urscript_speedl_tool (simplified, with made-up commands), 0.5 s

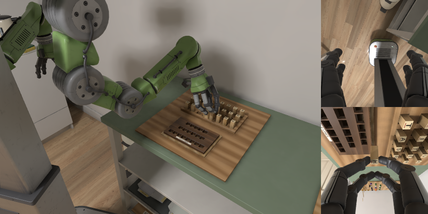R 190 544 736, 38 88 -30, 63 0 78, 12, tips 18 -13 147, 18 14 146, -18 6 146, -18 -6 146. L -461 472 902, 0 100 0, 97 0 -24, 126, tips 18 74 147, 18 -74 147, -18 -74 147, -18 74 147. Base. Camera 665, -1 58 81, 100 2 0

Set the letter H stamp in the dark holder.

right: speedl(in_tool([0.015, -0.047, 0.066, 0.00, 0.00, 0.00]), a=5)
right: rq_move(255)
right: set_thumb([0.000, 0.000, 0.000])
right: set_index([0.000, 0.000, 0.000])
right: set_middle([0.000, 0.000, 0.000])
right: set_ring([0.000, 0.000, 0.000])
left: speedl(in_tool([0.000, -0.001, 0.000, 0.00, 0.00, 0.00]), a=5)
left: rq_move(0)
left: set_thumb([0.000, 0.000, 0.000])
left: set_index([0.000, 0.000, 0.000])
left: set_middle([0.000, 0.000, 0.000])
left: set_ring([0.000, 0.000, 0.000])
set_base([0.000, 0.000, 0.000])
